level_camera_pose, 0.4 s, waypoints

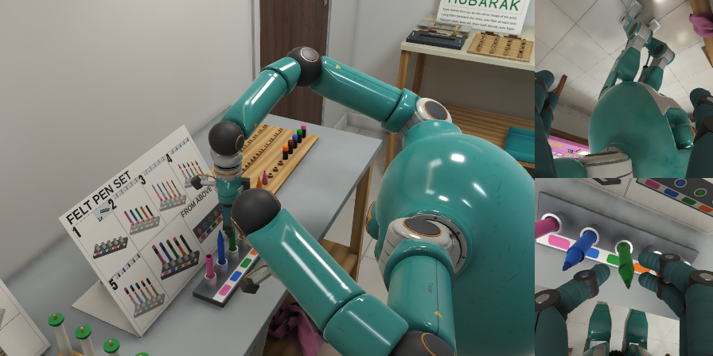R -85 766 938, 0 100 3, 6 -3 100, 27, tips 0 -22 145, 12 22 146, -12 22 146. L 74 677 630, 39 91 14, -36 1 93, 126, tips 0 75 145, 12 -74 147, -12 -74 147. Base. Camera 888, 0 56 83, 100 0 0
R479691485500600503506497600027t500500500i500500500m500500500 L519669407539591514464501593126t500500500i500500500m500500500 B500500500

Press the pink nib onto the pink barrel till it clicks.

R479685486500600503506497600028t500499500i500501500 L518669408
